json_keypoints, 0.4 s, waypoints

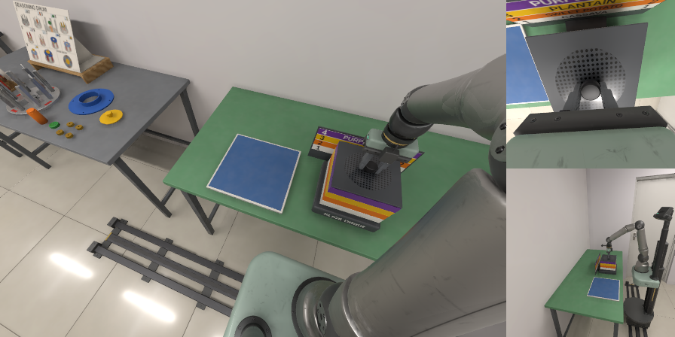R 439 -34 204, 0 0 -100, -1 -100 0, 35. Base. Camera -1 175 687, 53 20 -83, 36 -93 0
{"arm": {"points": [439.0, -33.8, 324.4, 439.2, -6.2, 204.4, 438.5, -61.1, 204.3]}, "base": [0.0, 0.0, 0.000]}

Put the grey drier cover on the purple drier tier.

{"arm": {"points": [439.4, -33.7, 321.9, 439.5, -9.4, 202.0, 438.9, -57.8, 201.9]}, "base": [0.0, -0.1, 0.000]}
